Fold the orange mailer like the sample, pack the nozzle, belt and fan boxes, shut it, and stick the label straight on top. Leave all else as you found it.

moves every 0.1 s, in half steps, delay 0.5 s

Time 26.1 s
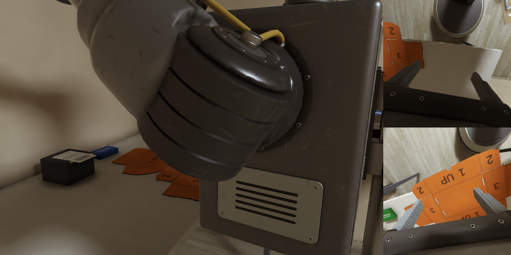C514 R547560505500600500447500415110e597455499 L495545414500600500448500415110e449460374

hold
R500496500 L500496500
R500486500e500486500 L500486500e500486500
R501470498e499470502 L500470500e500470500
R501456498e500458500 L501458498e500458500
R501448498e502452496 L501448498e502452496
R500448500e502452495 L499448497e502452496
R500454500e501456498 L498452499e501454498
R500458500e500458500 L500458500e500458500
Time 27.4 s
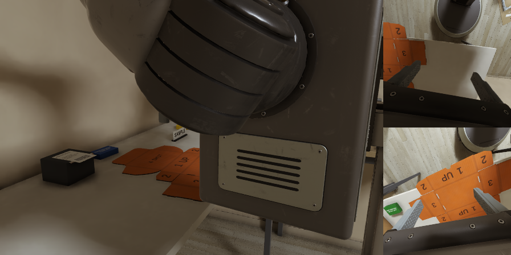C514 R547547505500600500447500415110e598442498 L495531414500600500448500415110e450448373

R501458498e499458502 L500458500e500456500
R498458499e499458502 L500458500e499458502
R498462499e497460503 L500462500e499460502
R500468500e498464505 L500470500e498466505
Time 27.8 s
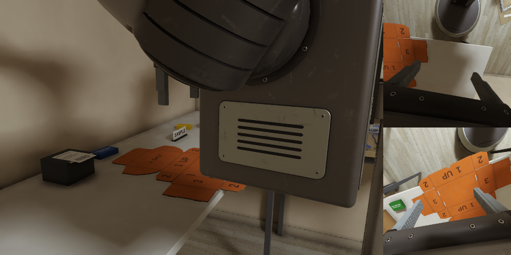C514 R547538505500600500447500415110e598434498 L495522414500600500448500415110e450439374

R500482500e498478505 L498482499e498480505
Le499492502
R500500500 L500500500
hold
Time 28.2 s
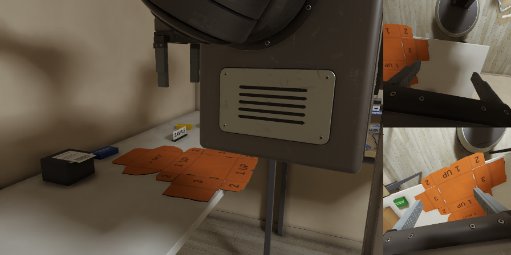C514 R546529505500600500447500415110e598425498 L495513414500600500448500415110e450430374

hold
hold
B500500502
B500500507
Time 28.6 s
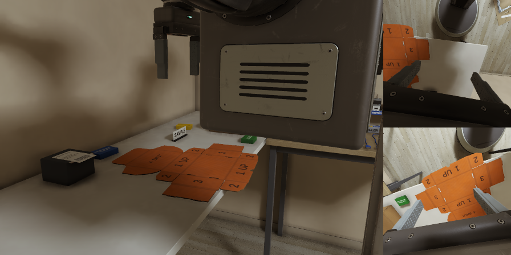C514 R546527505500600500447500415110e597422499 L495512414500600500448500415110e449427374

B500500515
B500500523
R496498498 B500500531
L497498497 B500500537
B500500544
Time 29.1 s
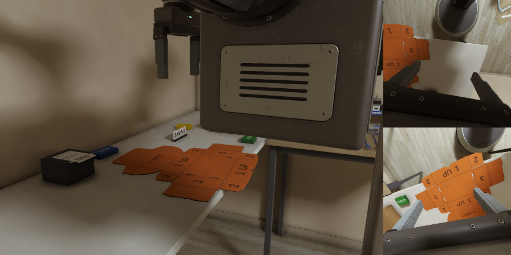C514 R546527505500600500448500415110e596422500 L495511413500600500448500414110e449427373

R499500497 L499500497 B500500549
B500500555
B500500561
R498498499 B500500567
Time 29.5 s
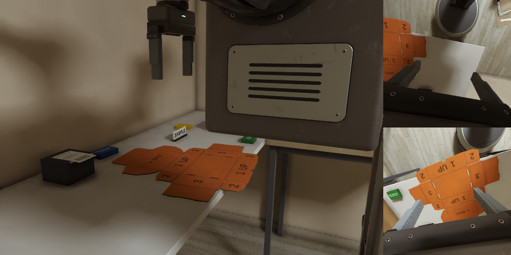C514 R533527504500600500456500410110e584422503 L490511408500600500456500410110e449427364

B500500570
B500500573
B500500577
B500500580
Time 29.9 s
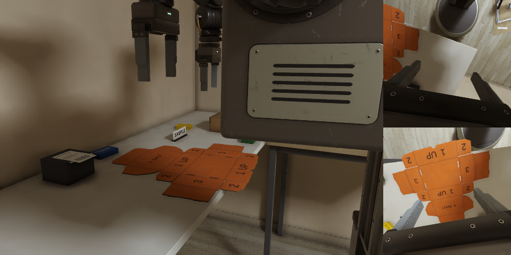C514 R509527498500600500471500404110e560422506 L483511397500600500471500404110e449427347

B500500581
B500500583
B500500583
B500500583
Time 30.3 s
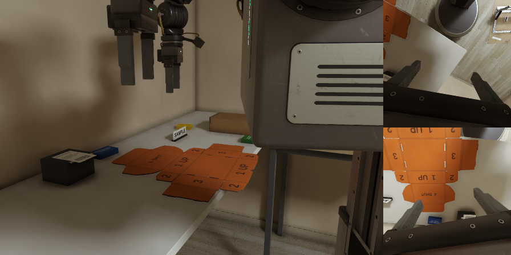C514 R480527485500600500493500400110e527422504 L477511380500600500494500400110e455427324

R501500498 B500500582
B500500582
B500500579
B500500575
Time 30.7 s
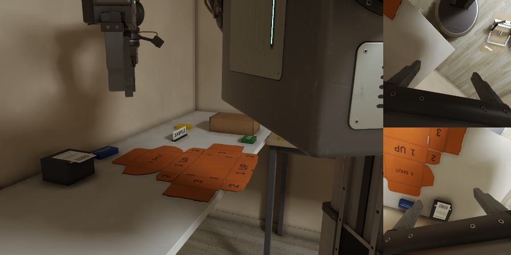C514 R451527462500600500518500402110e492422492 L474511360500600500519500402110e468427300

B500500572
R502498501 B500500569
B500500563
B500500559
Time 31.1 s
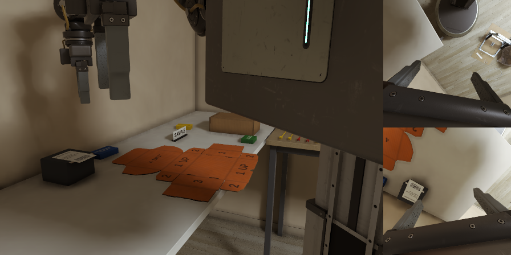C514 R429527434500600500542500409110e462422473 L477511341500600500542500409110e485427281

B500500553
B500500546
R501500503 B500500541
B500500534
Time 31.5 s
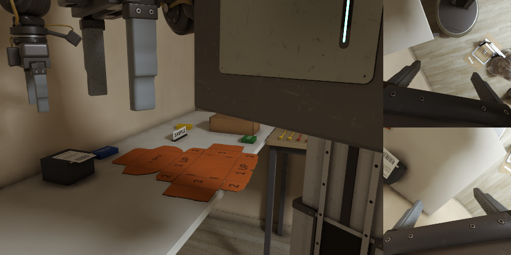C514 R416527403500600500562500421110e441422452 L484511324500600500562500421110e503427269

R501500503 B500500527
B500500519
B500500512
R500500504 L499500502
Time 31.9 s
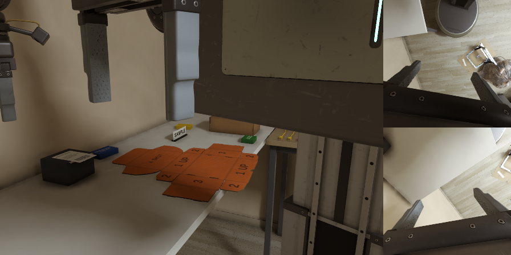C514 R412527386500600500571500430110e429422434 L489511315500600500571500430110e517427262

B496500501
B489500499
L503498503 B480500499
B472500499
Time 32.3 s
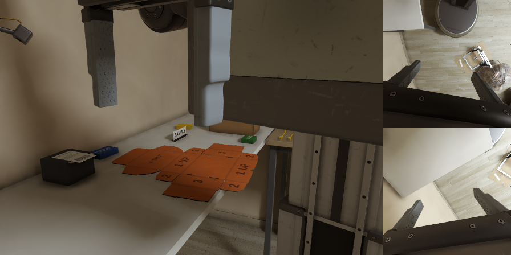C514 R411527377500600500575500434110e424422426 L492511311500600500576500434110e524427260

B464500500
B457500500
B451500500
B445500500
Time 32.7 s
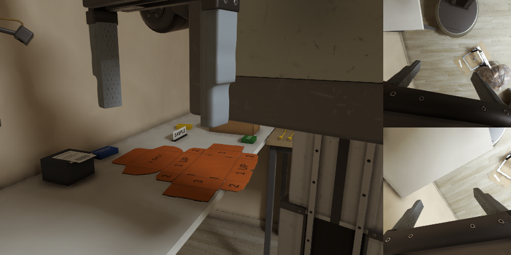C514 R413528380500600501575500434110e427422430 L494512314501600500576500435110e527427264

B441500499
B437500499
B434500499
B430500500
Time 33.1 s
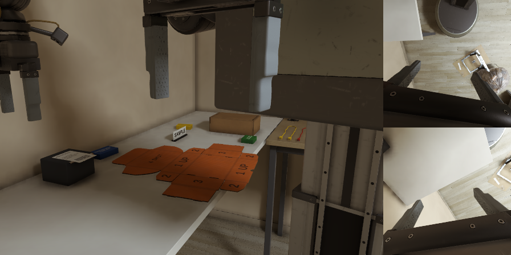C514 R425527394500600500575500434110e439422444 L507511328500600500576500434110e539427277

B430500500
B430500500
B431500499
R499500497 B432500499
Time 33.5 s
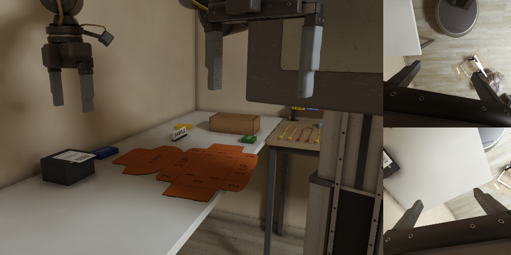C514 R443527415500600500575500434110e457422465 L525511349500600500575500434110e556427298

B435500499
B438500500
B442500500
B448500500
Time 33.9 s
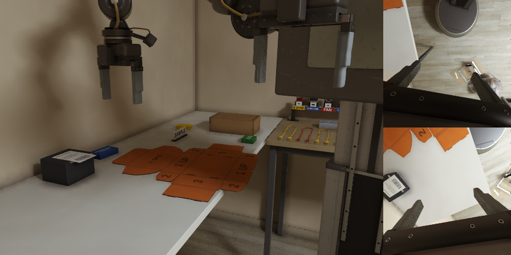C514 R464527439500600500575500434110e478422488 L545511373500600500575500434110e577427322

B455500499
B461500499
B468500500
B476500500
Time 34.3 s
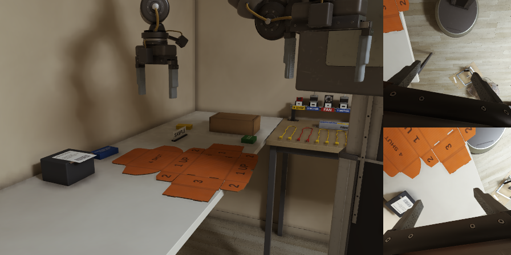C514 R482527460500600500575500434110e496422509 L563511394500600500575500434110e595427342

B485500500
B493500500
B498500497
B500500491
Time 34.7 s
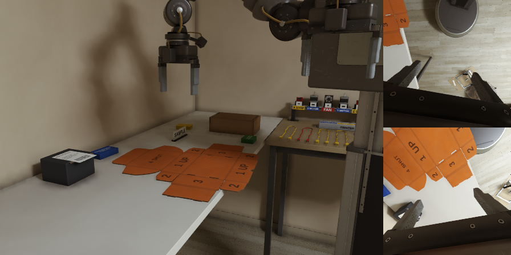C514 R494527474500600500575500434110e507422522 L576511408500600500575500434110e606427355

B501500482
B500500472
R502500505 L500498504 B500500463
R502500505 B500500456
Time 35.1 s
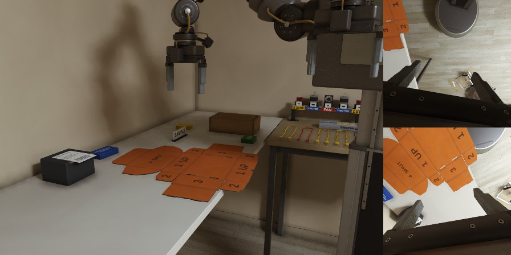C514 R496527477500600500575500434110e510422526 L577511410500600500575500434110e609427359

L499500502 B500500450
R500500500 B500500443
B500500437
B500500432
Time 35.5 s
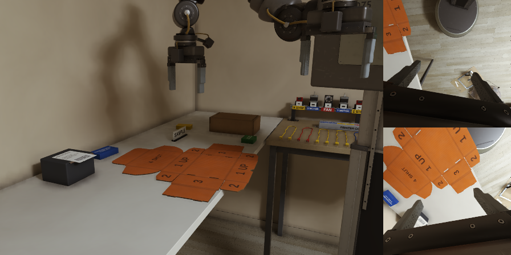C514 R498527488500600500569500428110e516422536 L573511415500600500570500428110e601427361

B500500428
R501498503 B500500423
B500500421
B500500418
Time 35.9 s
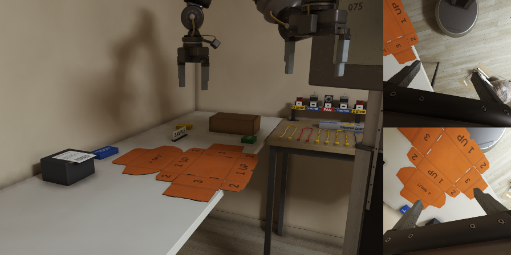C514 R506527515500600500554500416110e531422556 L566511429500600500554500416110e584427369

L502500501 B500500418
B500500419
B500500420
B500500421
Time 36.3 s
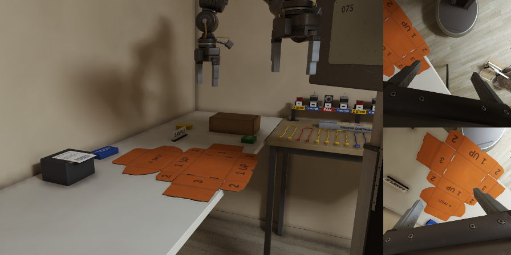C514 R521527541500600500536500407110e556422578 L561511445500600500536500407110e565427384

R501500498 B500500424
B500500429
B500500434
B500500439
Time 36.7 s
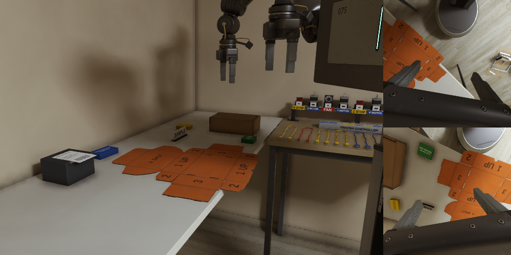C514 R544527568500600500512500401110e588422595 L560511464500600500512500401110e549427405

B500500445
B500500453
B500500460
R497498497 L499500497 B500500468
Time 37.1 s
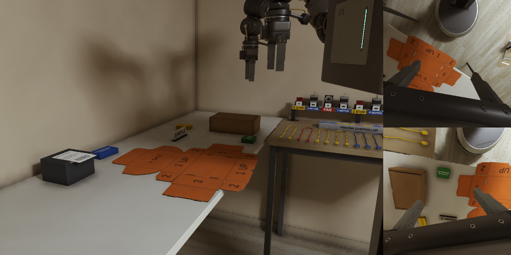C514 R574527588500600500487500401110e619422603 L564511483500600500487500401110e540427426

B500500476
B500500485
R498500499 L497500497 B500500494
hold
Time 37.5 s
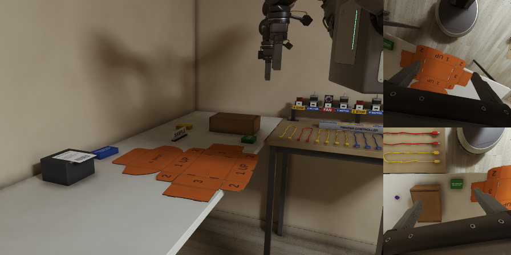C514 R592527595500600500474500404110e641422604 L568511493500600500474500403110e536427441

hold
hold
hold
hold
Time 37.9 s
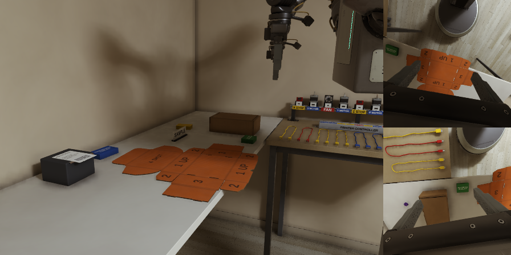C514 R597527597500600500470500405110e648422604 L569511496500600500470500405110e535427446

Re503506503
Re510520513
Re513532521
R500500500500486500460e513532521 L500500500500486500460e505490498
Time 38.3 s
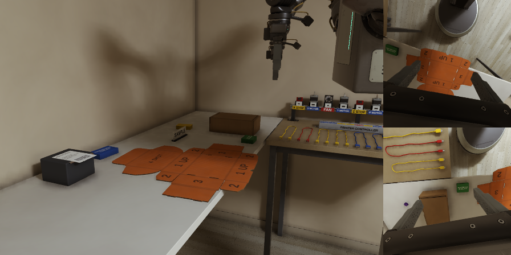C514 R597527597500600500470500405110e647422604 L569511496500600500470500404110e535427446

R500500500500444500460 L500500500500444500460e511482496
R500500500500406500460 L500500500500406500460e516474494
R501498498500388500460 L501500498500386500460e513480495
R501500498500386500460 L501498498500384500460
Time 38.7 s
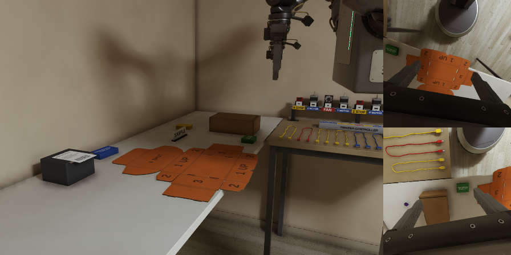C514 R597527597500600500470500405110e649426606 L569511496500600500470500404110e535427446

R500500500500382500460 L501500498500382500460
R498500499500382500460 L498500499500382500460
R498500499500384500463 L499500502500384500465e503496499
R496502498499398506500 L492506499500394500500e504490495
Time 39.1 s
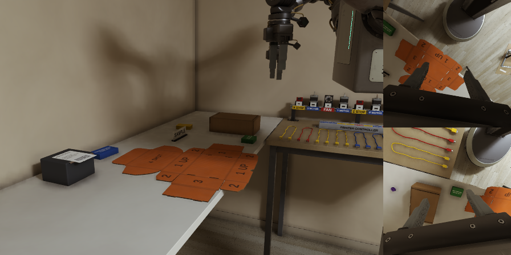C514 R597527597500600500525500403066e650428608 L569512496500600500526500403064e537423445

R485506494492436518500 L472526490500424500500
R471512487483474528500 L451546483500454500500
R461518485479492532500 L438554481500470500500
R454520484478494534500 L434556482500472500500
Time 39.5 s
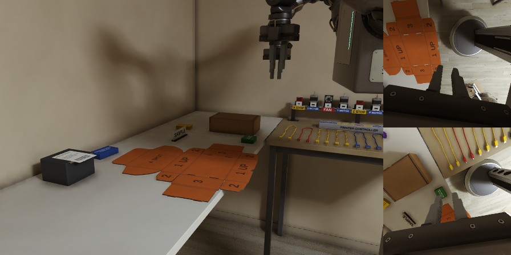C514 R596527597501600500588499453008e650428608 L569512496500600500589499454006e536425445

R450522480478490534500 L436556482500472500500
R445526476479488532500 L438554481499474502500
R440532473482484531500 L438554481501474503500
R433538473485480528500 L440552482502474501500
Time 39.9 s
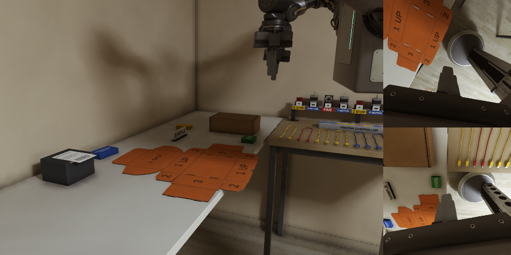C514 R592530595485598489597513481000e659440612 L560519493500600500600500494000e531429442

R434538477491478525500 L447546485500476500500
R437538479494478519500e462676512 L454542486500478500500
R438540477497478516500e444674499 L456540487499480502500
R426548469502470514500e414642492 L449544486499478502500
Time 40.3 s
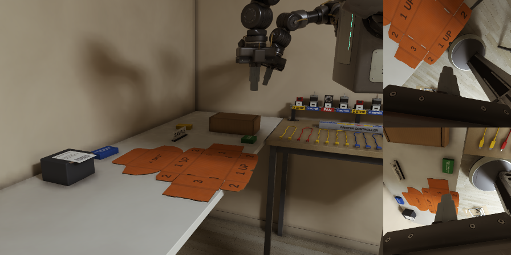C514 R579536590462588471593536487000e665458616 L546532489500600500599500516000e523439437

R418558464506466511500e397596490 L440550482500474500500
R412562461509462509500e389562488 L436556481502472501500
R413564464515462506500e387534487 L435556480502472501500
R422562468518464504500e390514486 L436556481500472500500
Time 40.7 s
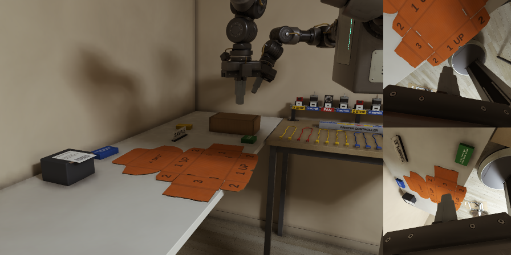C514 R567543586456581462588547498000e658490619 L537540487500600500596500529000e519446433

R432558472519464502500e392502483 L438554481500472500500
R439556475521466498500e394496477 L440552482500472500500
R441554476523466497500e394490473 L438554481499472502500
R444552478524468495500e398486468 L436556481501472503500
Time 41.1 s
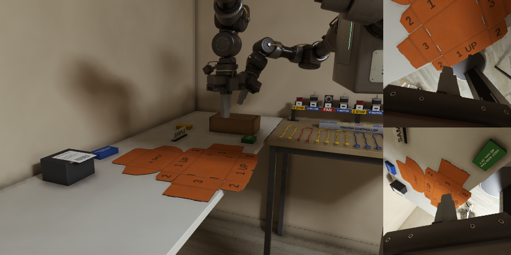C514 R550556578462581455582552524000e636505617 L524551483500600500588500547000e515455429

R448550479524468495500e400478464 L438556481502472501500
R452548481527468494500e401480456 L438554481502472501500
R455544482527470494500e404488449 L438554481500472500500
R458544481527470492500 L437554483499472502500
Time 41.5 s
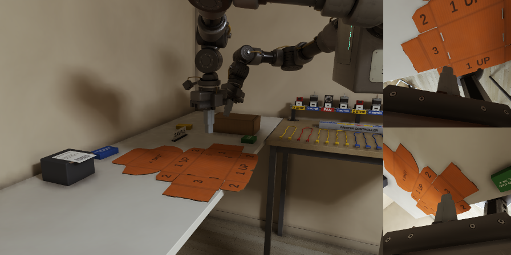C514 R536568573474587459573546551000e613505612 L511562480500600499577500564000e512465426

R458544481527472492500e410488436 L438554481499472502500
R459544484529472493500e413486431 L438556481502472501500
R461542485529472493500 L438554481502472501500
R462542483529472493500 L438554481499472502500
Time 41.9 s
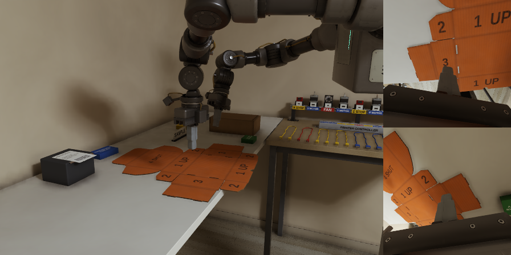C514 R525578569486595470560532573000e593501604 L498574476501600500562500578000e511474424

R465538485527476492500 L446548485499474502500
R479522493517486497500 L468528493
hold
hold
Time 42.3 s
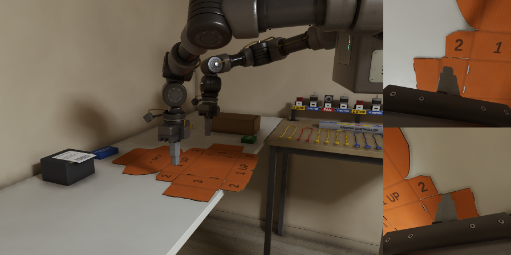C514 R516588566497599490542510590000e575500590 L484587472501600500543500590000e512484426

R504498500
hold
L498502499
hold
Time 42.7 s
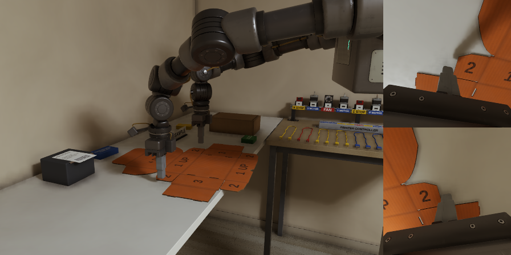C514 R512592564500600500534500594000e566500578 L478592470500600500535500594000e514491430

R499500497
hold
hold
hold
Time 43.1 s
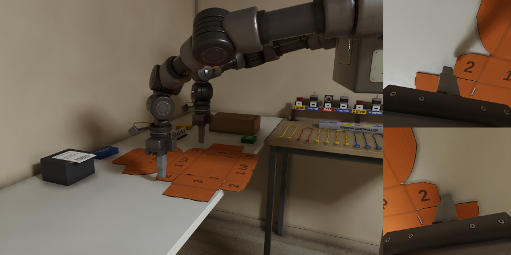C514 R512592564500600500534500594000e566500579 L478592470500600500535500594000e514491430

R503524499501502498500 L499524502
R503544499 L498544504
R503536499 L500538504
R499514502 L497514503
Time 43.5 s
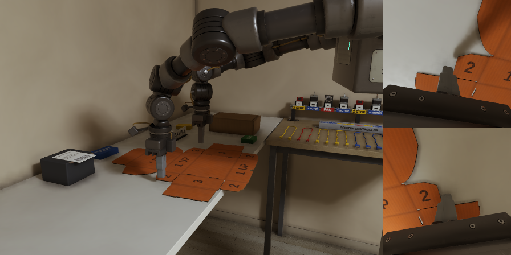C514 R512592564500600500534500594000e566500578 L478592471500600500535500594000e514491430

R500508500 L499506502
hold
hold
R497506492 L502504510
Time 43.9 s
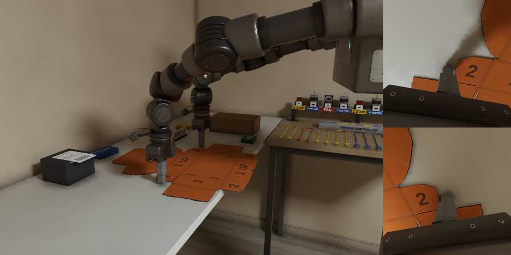C514 R512597564500600500535500594000e565503576 L478598471500600500535500594000e516496434

R494504484 L505502518
R493502482 L506500520
R496500485 L503498512
R498494490 L501492503
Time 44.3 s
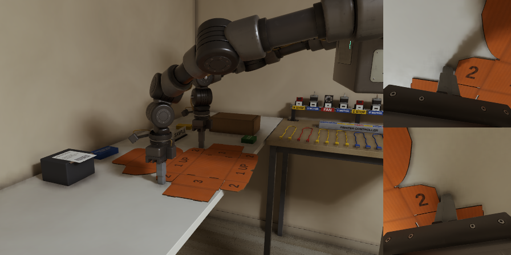C514 R512597564500600500535500594000e565504576 L478598471500600500535500594000e516496434

R498482490 L501480503
R495462487 L504462511
R495454487 L507454514
R500492500 L502492501
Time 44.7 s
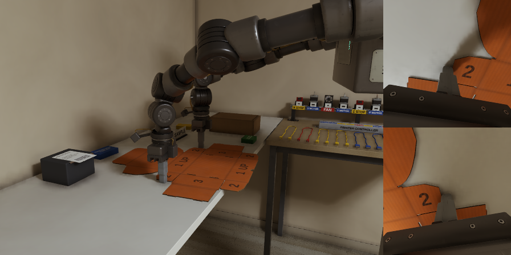C514 R512597562501600501535499593000e565504575 L479597473500600499535501594000e516496436

R504538515 L495540487
R503544508 L496544489
R496516494497500501500 L498518504503498497500
R496486485486500507500 L503488512516500494500
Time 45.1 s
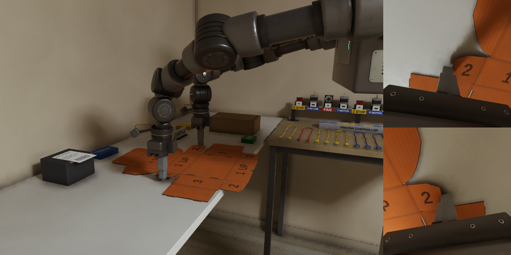C514 R511592561501600501535499594000e564500576 L479591474499600499535501594000e515491434

R496472485471500511500 L507470514528500491500
R493458477463500514500 L510456522536500488500
R487454466463500514500 L513456534537500486500
R481462448467500511500 L520462553533500489500
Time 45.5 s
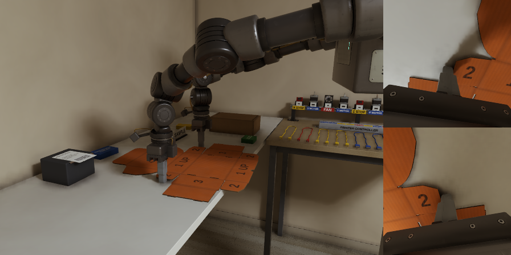C514 R511597562500600499535501594000e565503575 L478597473501600501534498594000e516496435

R474474430472500509500 L526474570528500491500
R471488422484500506500 L527488578516500494500
R469498421 L526498579
R475516428 L529516574
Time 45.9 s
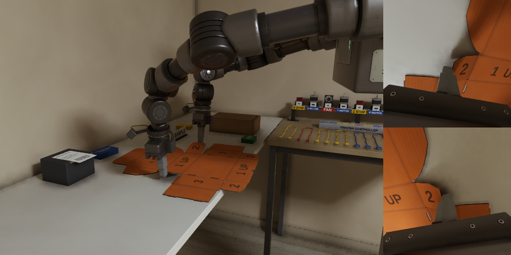C514 R510589558491597476535525590000e572502585 L480589477509597524533474591000e511493421

R479532438 L524532563
R484538456 L516538544
R490536474 L509536528
R495524487 L503524512
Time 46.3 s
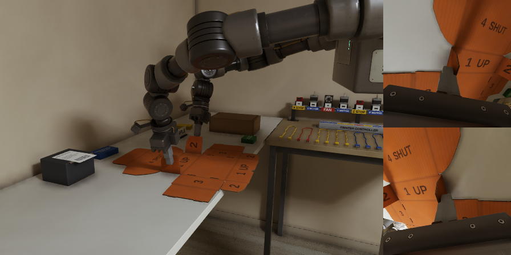C514 R505587544488594467533535587000e570504582 L485587491513593533532464588000e512494424

R499506497 L502506501
R506468516 L494468484
R513436534503500499500 L487436466497500501500
R516418549513500495500 L481418450487500505500
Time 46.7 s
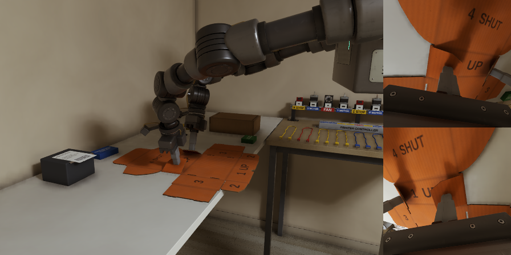C514 R501594534488594467533535587000e565508573 L489594501513593533532464588000e517500435

R526424555526500490500 L487422440474500508500
R548446554526500492500e508444536 L505446425474500508500
R577472549517500492500e534454561 L527472414482500505500
R596494536511500494500e545468566 L550496413488500503500
